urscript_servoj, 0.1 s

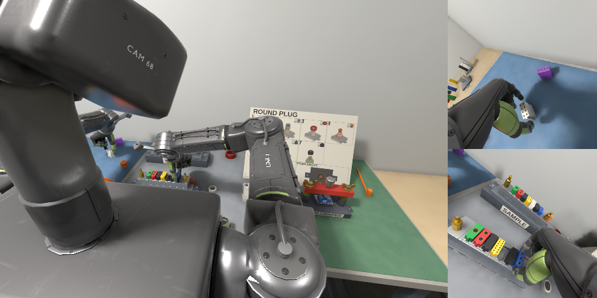R joints 96 3 -106 88 57 -73 95, 516 85 944, 0 1 -100, 100 1 0, 20, tips 15 22 124, 15 68 125, 7 45 62, -10 43 56, -22 42 51. L joints 89 29 -115 30 75 -63 76, 677 472 921, 1 -1 -100, -43 -90 1, 32, tips 15 -15 124, 15 -79 125, 6 -44 74, -10 -40 66, -22 -39 60. Torso joints 433. Base. Camera -110 -164 1463, 85 10 -52, 13 -99 2
servoj([1.6669, 0.0456, -1.8502, 1.5375, 1.0008, -1.2766, 1.6567]) # right
rq_move(202) # right
set_thumb([0.015, 0.022, 0.124]) # right
set_index([0.015, 0.068, 0.125]) # right
set_middle([0.007, 0.045, 0.062]) # right
set_ring([-0.010, 0.043, 0.056]) # right
set_little([-0.022, 0.042, 0.051]) # right
servoj([1.5512, 0.5064, -1.9993, 0.5162, 1.3157, -1.0935, 1.3243]) # left
rq_move(171) # left
set_thumb([0.015, -0.015, 0.124]) # left
set_index([0.015, -0.079, 0.125]) # left
set_middle([0.006, -0.044, 0.074]) # left
set_ring([-0.010, -0.040, 0.066]) # left
set_little([-0.022, -0.039, 0.060]) # left
set_torso([0.433])
set_base([0.000, 0.000, 0.0000])

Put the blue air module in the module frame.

servoj([1.6593, 0.0465, -1.8547, 1.5372, 0.9925, -1.2734, 1.6610]) # right
rq_move(242) # right
set_thumb([0.015, 0.034, 0.121]) # right
set_index([0.016, 0.056, 0.122]) # right
set_middle([0.007, 0.045, 0.063]) # right
set_little([-0.021, 0.042, 0.051]) # right
servoj([1.5517, 0.5067, -1.9995, 0.5171, 1.3155, -1.0938, 1.3247]) # left
set_index([0.015, -0.080, 0.125]) # left
set_middle([0.007, -0.044, 0.074]) # left
set_little([-0.021, -0.039, 0.059]) # left
set_base([0.000, 0.000, -0.0003])
